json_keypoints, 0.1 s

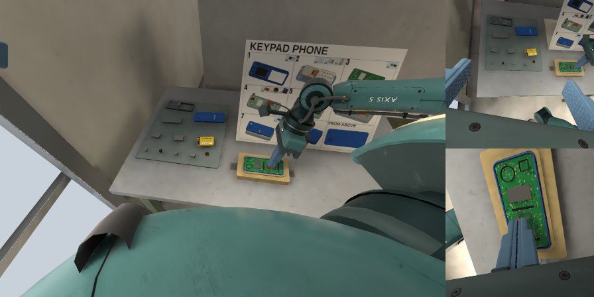R 302 -283 49, -6 33 -94, 81 -53 -24, 0. L 350 115 419, 50 -54 -68, -71 -70 3, 110. Base. Head -25 52. Camera 97 -32 486, 56 -26 -79, -42 -91 0
{"right": {"points": [309.3, -322.0, 162.3, 293.5, -277.4, 51.5, 309.8, -288.0, 46.7]}, "left": {"points": [289.9, 179.0, 500.4, 304.0, 69.2, 420.7, 396.5, 160.5, 417.2]}, "base": [0.0, 0.0, 0.000], "head": [-0.436, 0.908]}

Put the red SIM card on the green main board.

{"right": {"points": [309.3, -322.0, 160.3, 293.5, -277.4, 49.5, 309.8, -288.1, 44.7]}, "base": [0.0, 0.1, 0.000]}
